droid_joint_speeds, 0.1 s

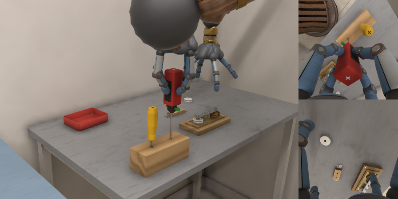R joints 107 97 -136 117 72 -45 -91, 268 -650 119, 0 0 -100, -26 96 0, 195, tips 0 -110 179, 146 0 158, 0 109 179, -146 0 158. L joints 13 65 -92 115 66 -98 -35, 449 -124 242, 0 0 -100, 71 70 0, 35, tips 0 27 178, 27 0 178, 0 -28 179, -28 0 179. Torso joints 515. Base. Camera 496 803 519, 2 -95 -32, -100 -3 2

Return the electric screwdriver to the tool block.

[0.00, 0.00, 0.00, 0.00, 0.00, 0.00, 0.00, 0.00, 0.000, 0.000, 0.000, 0.000, 0.000, 0.000, 0.000, 0.000, 0.000, 0.000, 0.000, 0.000, 0.02, -0.09, -0.11, -0.08, -0.13, 0.09, -0.06, 0.90, 0.000, 0.000, 0.000, 0.000, 0.000, 0.000, 0.000, 0.000, 0.000, 0.000, 0.000, 0.000, 0.000, 0.000, 0.000, 0.00]
